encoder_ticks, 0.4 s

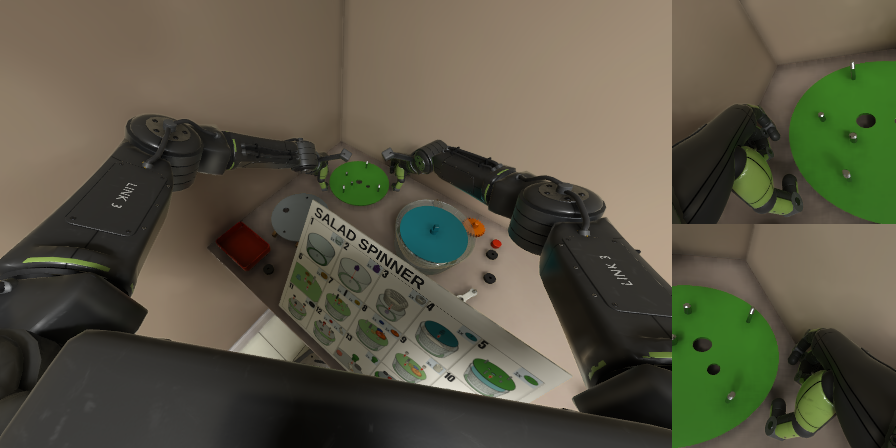R joints 74 12 -102 41 80 -30 32, 684 -86 14, -3 17 -98, 99 14 -1, 29, tips 16 17 107, 16 78 107, 6 44 74, -10 40 66, -22 39 60. L joints 83 19 -122 62 56 -32 86, 655 126 13, 3 -17 -99, -99 -14 -1, 29, tips 16 -17 107, 16 -78 107, 6 -44 74, -10 -40 66, -22 -39 60. Torso joints 452. Base. Head 9 56. Camera 96 11 608, 55 8 -83, 15 -99 0
2885,2187,888,2510,2964,1702,2415,29,16,17,107,16,78,107,6,44,74,-10,40,66,-22,39,60,2991,2267,662,2752,2690,1683,3023,29,16,-17,107,16,-78,107,6,-44,74,-10,-40,66,-22,-39,60,452,0,0,2048,2146,2686

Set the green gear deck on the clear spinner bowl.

2852,2157,905,2445,2987,1719,2359,29,16,16,106,15,78,107,6,44,74,-9,40,66,-21,39,60,2952,2253,674,2711,2670,1699,3022,29,16,-17,107,16,-78,107,6,-44,74,-11,-40,66,-21,-39,59,452,0,0,2048,2146,2686
